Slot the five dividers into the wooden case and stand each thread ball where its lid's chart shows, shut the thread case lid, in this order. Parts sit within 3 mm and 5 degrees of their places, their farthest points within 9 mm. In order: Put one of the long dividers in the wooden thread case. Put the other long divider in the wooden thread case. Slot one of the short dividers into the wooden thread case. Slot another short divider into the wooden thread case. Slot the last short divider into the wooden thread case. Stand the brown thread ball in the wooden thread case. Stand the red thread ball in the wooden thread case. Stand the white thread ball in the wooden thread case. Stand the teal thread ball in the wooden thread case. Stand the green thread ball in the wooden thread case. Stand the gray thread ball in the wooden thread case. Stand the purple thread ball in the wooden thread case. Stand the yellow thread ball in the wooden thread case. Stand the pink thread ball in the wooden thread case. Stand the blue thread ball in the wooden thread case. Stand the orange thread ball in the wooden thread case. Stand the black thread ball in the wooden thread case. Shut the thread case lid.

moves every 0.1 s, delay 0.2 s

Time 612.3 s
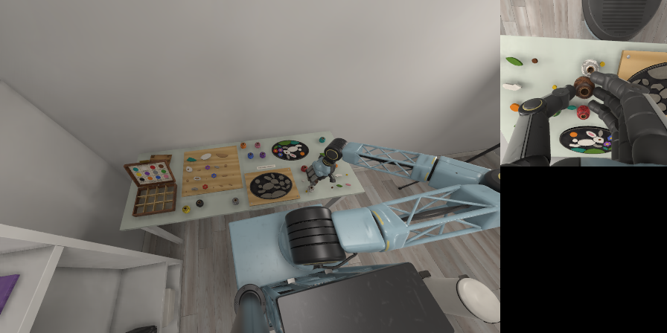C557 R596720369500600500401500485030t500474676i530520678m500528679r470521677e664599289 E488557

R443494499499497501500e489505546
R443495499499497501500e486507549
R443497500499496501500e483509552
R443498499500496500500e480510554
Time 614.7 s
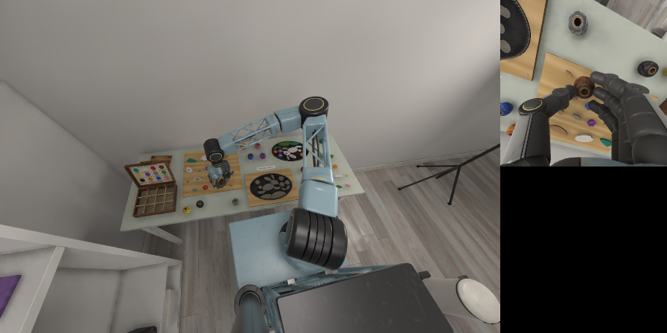C557 R456718366501600499413500451030t500474676i530520678m500528679r470521677e567620393 E488557

R444501497501496501500e443508502
R443500498501496501500e446508500
R444499498500496501500e446507498
R444500497500496501500e446504495
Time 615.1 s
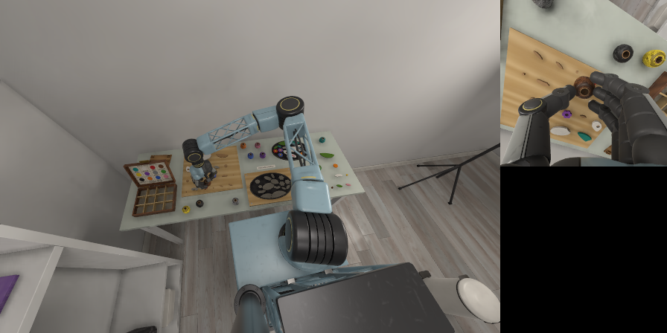C557 R432717365501600500416500446030t500474676i530520678m500528679r470521677e544622396 E488557

R444503497500496501500e446508492
R443502497501496501500e447505490
R444503497501497501500e449506488
R444503497501497501500e448509485
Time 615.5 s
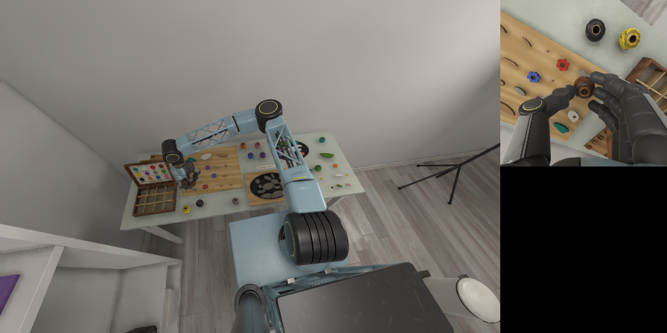C557 R406719364501600499419500441030t500474676i530520678m500528679r470521677e515626393 E488557

R445505498500497501500e450510483
R448507498e454508482
R456512498e461511483
R466513499e471511486
